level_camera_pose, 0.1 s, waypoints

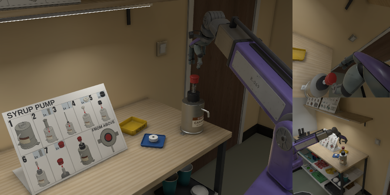R 209 367 1233, 0 100 0, -28 0 96, 54, tips 15 13 122, 23 82 123, 6 82 123, -9 31 78, -18 32 70. Base. Camera 697, -1 39 92, 100 1 0
R552592558500600500472500596054t500500500i500500500m500500500r500500500l500500500 B500500500

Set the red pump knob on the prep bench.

R553595558500600500471500596053i501500500r500500499l501500500 B500500501
